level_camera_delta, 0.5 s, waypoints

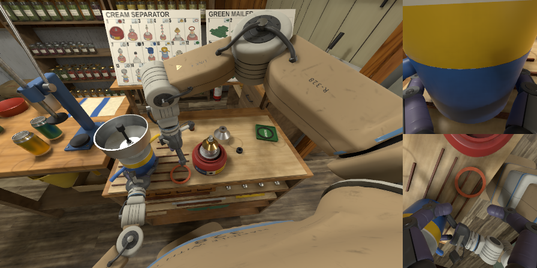R -95 440 291, 0 100 0, 57 0 -82, 50, tips 0 -34 131, 0 33 132. L -281 554 329, -25 18 95, 97 0 26, 126, tips 0 73 146, 0 -72 146. Base. Head -24 47. Camera 606, 0 73 68, 100 0 0

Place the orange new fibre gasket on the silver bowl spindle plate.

R502577498500499500499t500500500i500499500 L500500500500500500487t500451504i500566499 B500500500
